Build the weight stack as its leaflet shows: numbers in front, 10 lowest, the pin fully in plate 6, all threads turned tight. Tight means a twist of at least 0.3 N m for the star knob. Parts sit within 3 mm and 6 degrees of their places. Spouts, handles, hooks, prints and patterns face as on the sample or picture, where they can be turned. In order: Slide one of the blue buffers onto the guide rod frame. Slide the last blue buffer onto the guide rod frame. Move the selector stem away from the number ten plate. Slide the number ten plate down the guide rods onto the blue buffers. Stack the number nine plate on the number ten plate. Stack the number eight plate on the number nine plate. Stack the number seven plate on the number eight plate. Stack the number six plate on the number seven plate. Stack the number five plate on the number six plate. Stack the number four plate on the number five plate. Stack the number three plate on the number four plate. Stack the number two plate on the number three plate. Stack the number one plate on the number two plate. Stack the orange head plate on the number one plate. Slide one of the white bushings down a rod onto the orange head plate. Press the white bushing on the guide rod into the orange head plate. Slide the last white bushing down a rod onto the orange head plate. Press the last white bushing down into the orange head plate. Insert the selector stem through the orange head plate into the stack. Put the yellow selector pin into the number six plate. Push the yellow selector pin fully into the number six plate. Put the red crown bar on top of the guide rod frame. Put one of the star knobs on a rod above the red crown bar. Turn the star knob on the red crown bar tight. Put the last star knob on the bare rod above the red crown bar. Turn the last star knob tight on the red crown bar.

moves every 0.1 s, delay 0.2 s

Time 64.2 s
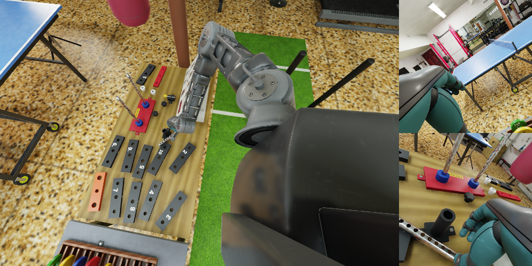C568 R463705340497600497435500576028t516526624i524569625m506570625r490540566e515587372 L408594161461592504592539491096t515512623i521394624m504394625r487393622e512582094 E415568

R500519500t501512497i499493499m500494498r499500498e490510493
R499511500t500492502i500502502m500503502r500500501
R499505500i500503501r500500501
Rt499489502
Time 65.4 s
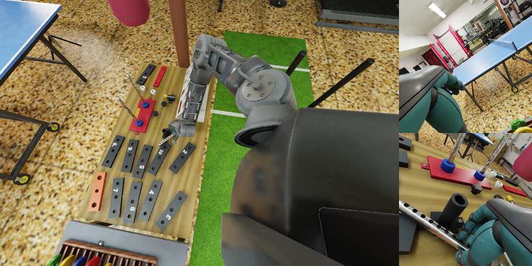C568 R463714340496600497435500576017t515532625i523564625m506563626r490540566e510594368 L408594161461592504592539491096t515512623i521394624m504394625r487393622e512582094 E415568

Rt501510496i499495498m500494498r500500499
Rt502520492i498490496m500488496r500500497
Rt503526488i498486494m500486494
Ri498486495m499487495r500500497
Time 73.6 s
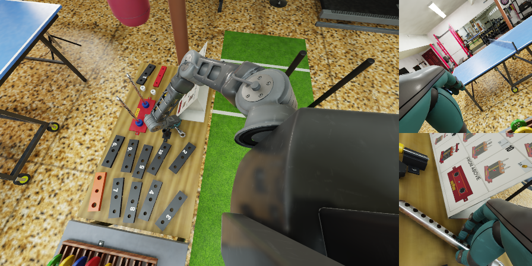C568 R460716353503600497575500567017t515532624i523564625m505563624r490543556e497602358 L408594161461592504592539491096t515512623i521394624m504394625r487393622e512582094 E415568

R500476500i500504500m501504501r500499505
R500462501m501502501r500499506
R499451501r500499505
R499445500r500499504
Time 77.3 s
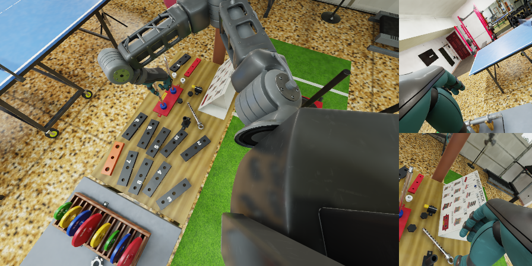C568 R460626353503600497575500567032t515524624i523570625m506571625r490541566e517559376 L408594161461592504592539491096t515512623i521394624m504394625r487393622e512582094 E415568

hold
R500501500500499500500t500498500i500502500m500501500
R500506498500496500500t500486500i500513500m500513500
R500514495500491500500t500477500i500523500m500523500
R500522491500486500500
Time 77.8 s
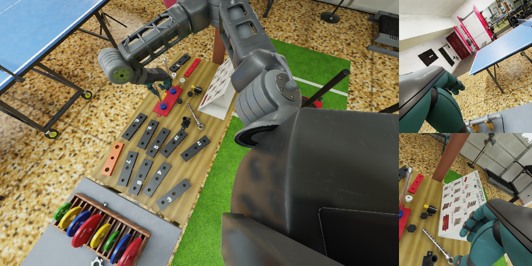C568 R460626353503600497574500567032t515524624i523570625m506571625r490541566e517559376 L408594161461592504592539491096t515512623i521394624m504394625r487393622e512582094 E415568

R500527489500482500500
R501529488501480501500
R501530488501479501500
R500531488500479501500
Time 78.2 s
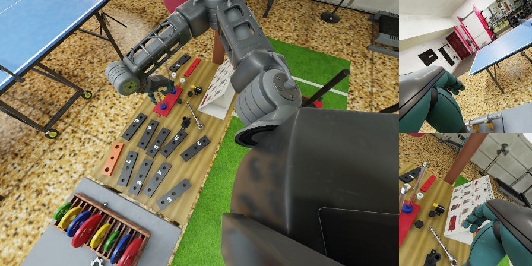C568 R460634350504600497561500579076t515502624i523593625m506593625r490541566e516560375 L408594161461592504592539491096t515512623i521394624m504394625r487393622e512582094 E415568

R500531488500480500500
R500530488500480501500
R501530488500480501500e495513499 Le500499500
R500531488500479501500e498518499
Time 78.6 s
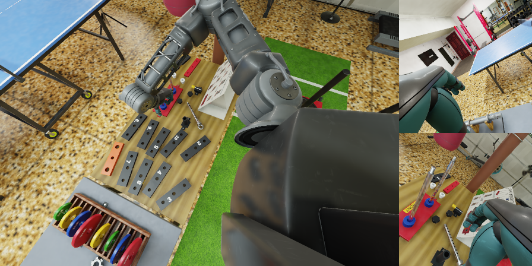C568 R460646345503600499536500593078t515500624i523593625m506594625r490541566e512563375 L408594161461592504592539491096t515512623i521394624m504394625r487393622e512582094 E415568

R500531488500479501500e498520498
R500530488500480501500e497516498
R501530489500480501500e498515498
R500531489500480501500e496515497
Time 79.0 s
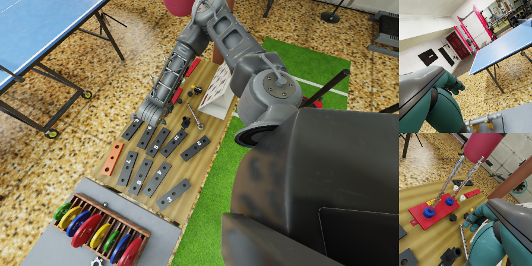C568 R460659340503600500507500600078t515500624i523593625m506594625r490541566e510569374 L408593161461592504592539491096t515512623i521394624m504394625r487393622e512582094 E415568

R500531488500479500500e498516498
R500530488499479501500e499515497
R501530488499480501500e499515497
R501530489500480501500e500516497
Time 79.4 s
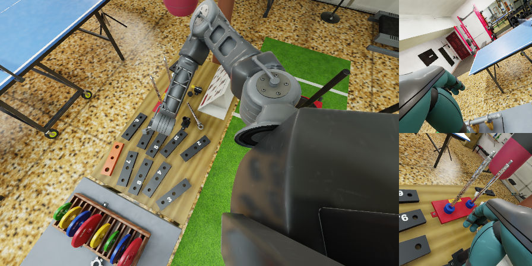C568 R460671335502600501478500598078t515500624i523593625m506594625r490541566e509575373 L408594161461592504592539491096t515512623i521394624m504394625r487393622e512582094 E415568

R500531488500479501500e499517496
R500531488499479501500
R500531488499480500500
R500529489500481500500
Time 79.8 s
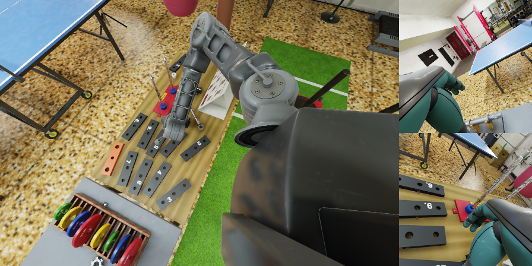C568 R460682331501600501454500589078t515500624i523593625m506594625r490541566e508582371 L408594161461592504592539491096t515512623i521394624m504394625r487393622e512582094 E415568

R500528490500482501500e500514496
R500522492499485501500
R501516494499489500500
R500508497500494500500
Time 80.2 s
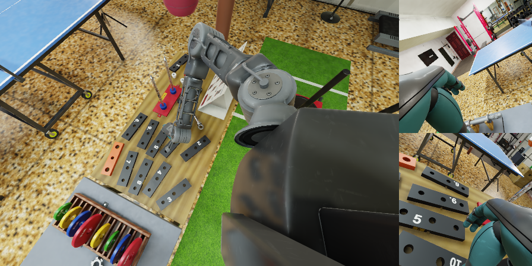C568 R460695326501600501431500573078t515500624i523593625m506594625r490541566e506587369 L408594161461592504592539491096t515512623i521394624m504394625r487393622e512582094 E415568

R500503499
hold
hold
hold
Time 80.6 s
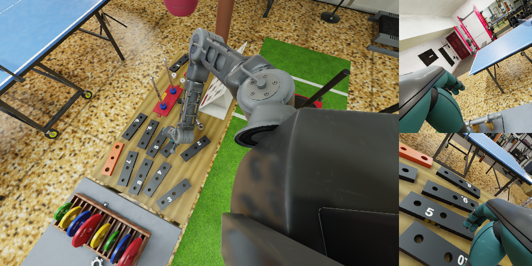C568 R460701324500600500422500563078t515500624i523593625m506594625r490541566e506589368 L408594161461592504592539491096t515512623i521394624m504394625r487393622e512582094 E415568

hold
R500499500
hold
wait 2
R500512500t500505500i500497500m500498500
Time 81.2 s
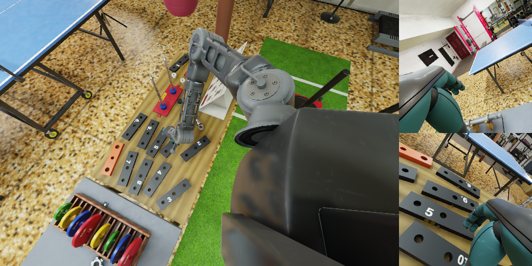C568 R460701324500600500422500563078t515500624i523593625m506594625r490541566e506589368 L408594161461592504592539491096t515512623i521394624m504394625r487393622e512582094 E415568

R500524500t501514501i500493501m500494500r500500498
R501530499t501507501i500496501m500497500r500500499
R500528499t501520499i500489500m500489499r500500498
R500525500t500495499i500501499m500499500r500500501
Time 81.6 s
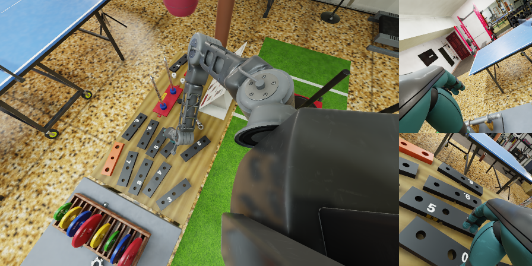C568 R460707324500600500422500563066t515508625i523589626m506590625r490541565e505592367 L408594161461592504592539491096t515512623i521394624m504394625r487393622e512582094 E415568

R500520500m500501500e493510492
R500512500e495505495
R500506500t500494500e497503497
Rt500498500e500501500
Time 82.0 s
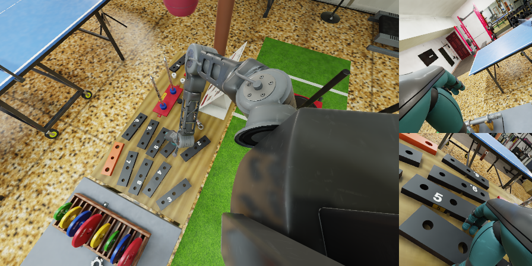C568 R460716324500600500422500563065t515508624i523588625m506588625r490541566e502598363 L408594161461592504592539491096t515512623i521394624m504394625r487393622e512582094 E415568

hold
Rt500506500i500494500m500495500
hold
Rt500506500i500494500m500495500
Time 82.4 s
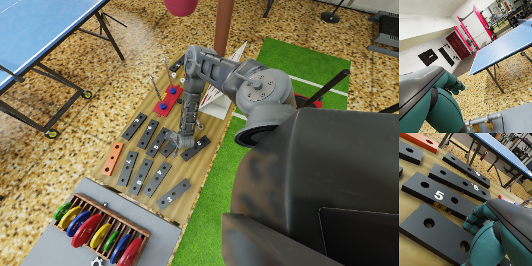C568 R460716324500600500422500563069t515505624i523589625m506588625r490541566e501599362 L408593161461592504592539491096t515512623i521394624m504394625r487393622e512582094 E415568

Rt500505500i500495500m500495500
Rt500504500i500495500m500495500
Rt499500500i500495500m500495500
Ri500500501m501500500
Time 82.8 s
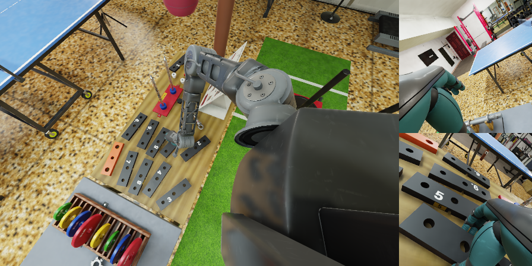C568 R460716324500600500422500563056t515511624i523582625m506583625r490541566e501598362 L408593161461592504592539491096t515512623i521394624m504394625r487393622e512582094 E415568

Rt501517498i500493499m500493498r500500499
R501501500499500500500t503534493i499485498m500486496r500500497
Rt504545486i498478495m499479494
Rr500500497
Rt504544486i498476495m499478494r500500497
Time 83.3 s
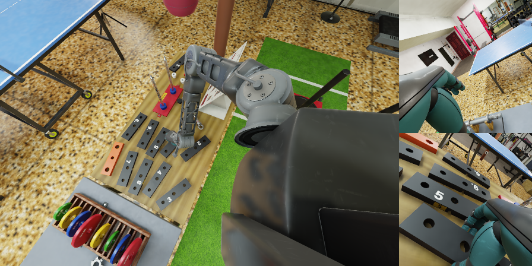C568 R460716324500600500422500563051t515513624i524579625m506580625r490541565e501598362 L408593161461592504592539491096t515512623i521394624m504394625r487393622e512582094 E415568

hold
Rt504544485r500500497
hold
R500498500r500501497
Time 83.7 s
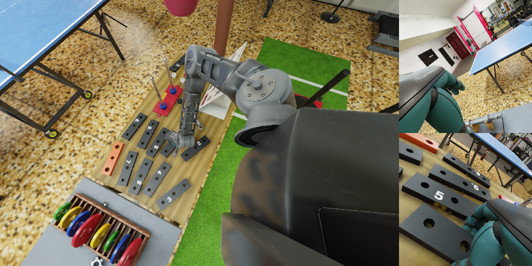C568 R460716324500600499422500563050t515514624i523579625m506579625r490541561e502598362 L408593161461592504592539491096t515512623i521394624m504394625r487393622e512582094 E415568

R500488500
R500474501
R498456503500499501500m499478493r500501498e512473517
R496441507e518465520
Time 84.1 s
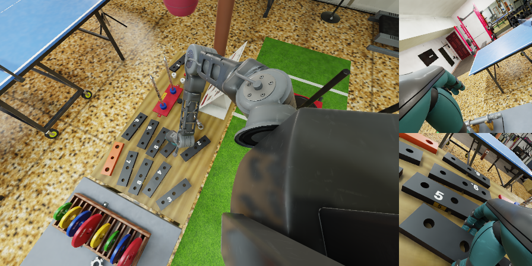C568 R461716324501600499422501563050t515514624i524579625m506579625r490541558e502598363 L408593161461592504592539491096t515512623i521394624m504394625r487393622e512582094 E415568

R496436510500498500500
R497437513500498500500
R497439515500497500500
R496439516500497500500
